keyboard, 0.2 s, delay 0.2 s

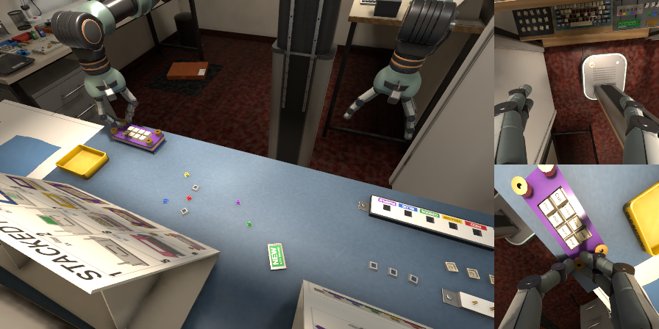R -362 423 559, 0 100 0, -82 0 -58, 6, tips 0 -11 145, 12 12 146, -12 12 146. L 321 409 501, 0 100 1, -87 -1 49, 126, tips 0 75 145, 12 -74 147, -12 -74 147. Base. Camera 471, -2 75 67, 100 3 0

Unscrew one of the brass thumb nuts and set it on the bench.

R> a1 q25 x6
